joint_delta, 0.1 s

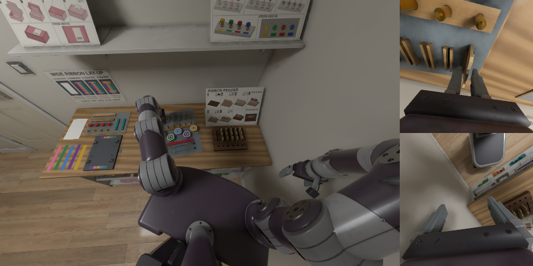R joints 31 -6 38 121 0 27 -31, 276 -318 308, 0 0 -100, 0 100 0, 94. L joints 40 85 6 52 8 17 -14, 513 559 51, 29 19 -94, -56 83 0, 24. Torso joints 859. Base. Head 21 59. Camera 5 26 919, 48 18 -86, 36 -93 0

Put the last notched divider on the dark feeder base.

L500500500500499502500476 B500500500
